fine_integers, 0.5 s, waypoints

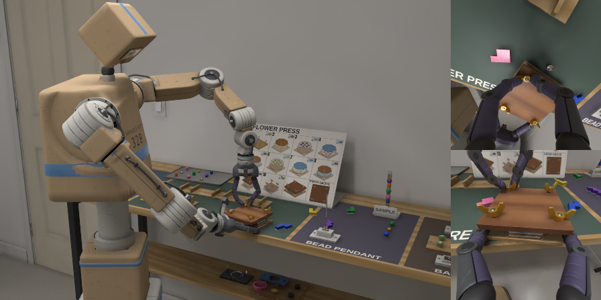R 405 134 12, 55 75 -38, 80 -59 -1, 118, tips 0 -68 146, 0 66 147. L 427 234 61, 0 -1 -100, 100 -5 0, 12, tips 0 16 146, 0 -13 146. Base. Camera 337 -1414 692, 1 97 -26, 100 -1 -1
40482,13416,1212,-20176,-10095,-13442,11825,0,-6839,14593,0,6646,14724,42719,23369,6061,22670,21659,-38,1224,0,1564,14616,0,-1320,14591,0,0,0

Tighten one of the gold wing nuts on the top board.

40597,13299,1051,-19974,-10350,-13550,10380,0,-4757,14925,0,3270,15013,42803,22862,8691,18283,25508,-65,1854,0,1740,14604,0,-1698,14664,11,-12,-4
